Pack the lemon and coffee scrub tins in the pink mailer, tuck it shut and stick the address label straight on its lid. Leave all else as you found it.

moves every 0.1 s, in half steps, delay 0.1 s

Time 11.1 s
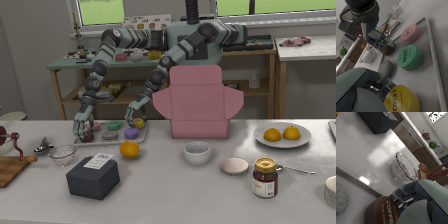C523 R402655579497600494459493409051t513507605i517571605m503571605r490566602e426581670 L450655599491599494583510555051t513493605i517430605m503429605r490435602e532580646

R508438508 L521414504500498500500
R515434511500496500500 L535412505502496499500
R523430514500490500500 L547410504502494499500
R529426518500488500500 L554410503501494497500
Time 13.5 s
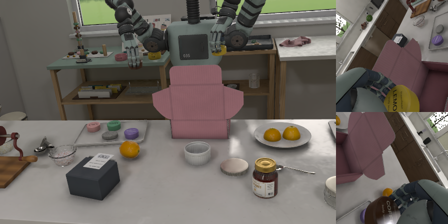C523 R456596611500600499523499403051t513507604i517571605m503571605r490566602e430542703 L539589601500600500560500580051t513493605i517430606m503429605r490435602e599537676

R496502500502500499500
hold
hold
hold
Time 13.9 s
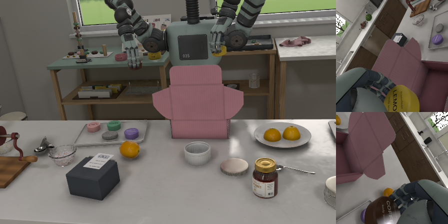C523 R456597610500600500523500403051t513507604i517571605m503571605r490566602e430542702 L538589601501600500560499580051t513493605i517430606m503429605r490435602e599537676

Lt499485499m501505500
L499498503
hold
hold
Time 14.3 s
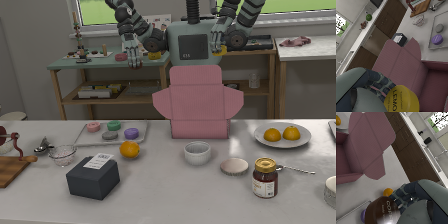C523 R456596610500600500523500403051t513507604i517571605m503571605r490566602e430542702 L538589601501600500560500580051t512493605i517430606m503429606r490435602e599537676

hold
hold
Lt501485499r500502500 B499503500
B494512502
B487526504
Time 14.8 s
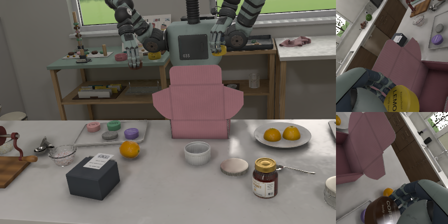C523 R456597610500600500523500403051t513507604i517571605m503571605r490566602e430542703 L538589601501600500560499580051t512493605i517430606m503429606r490435602e599536676

L511498506499498503500 B481538505
B479542506
B481537505
B487526504
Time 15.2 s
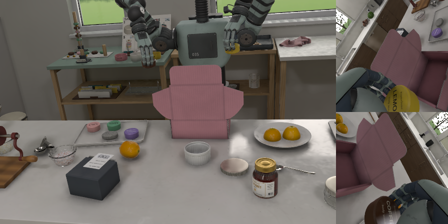C523 R473596614500600500524500403051t513507604i517571605m503571605r490566602e446541706 L555589606500600500558500581051t512493605i517430606m503429606r489435602e616537682

hold
hold
Lt502485499
hold
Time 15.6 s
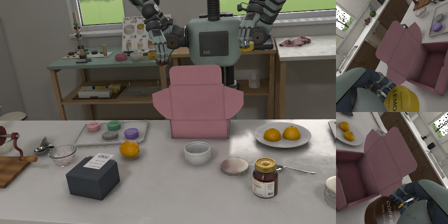C523 R482596615500600500525500403051t513507604i517571605m503571605r490566602e453542706 L564589608500600500558500582051t512493605i517430606m503429606r489435602e622536683

hold
hold
hold
hold
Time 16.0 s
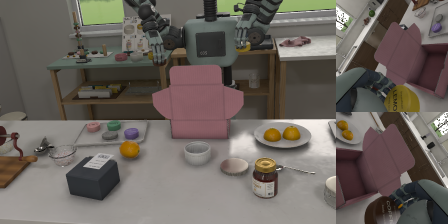C523 R481596615500600500525500403051t513507604i517571605m503571605r490566602e453542707 L563589608500600500558500582051t514493605i517430606m503429606r490436602e622537684

hold
hold
L472528486498496501500
Rt500514499m501495499 L447558468496492502500
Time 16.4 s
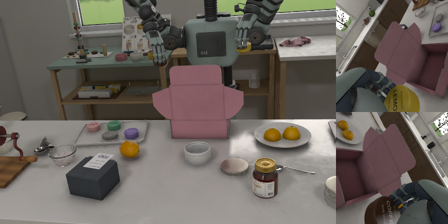C523 R480597615500600500525500403051t513507604i517571605m503571605r490566602e453542706 L563589607500600500558500582051t514493605i517430606m503429606r490436602e622537684

L434574457497492503500
L433572455497492503500
L432572457494492502500
L433570459494490502500
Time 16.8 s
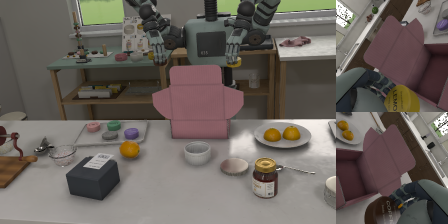C523 R481597615500600500525500403051t512507604i518571605m504571605r490566602e453542706 L550603599499600498553502585051t514493605i517430606m503429606r490436602e612539672

L435570460495490504500t499485499
L438570461495492504500
L440576460494492502500
L445580463496492502500
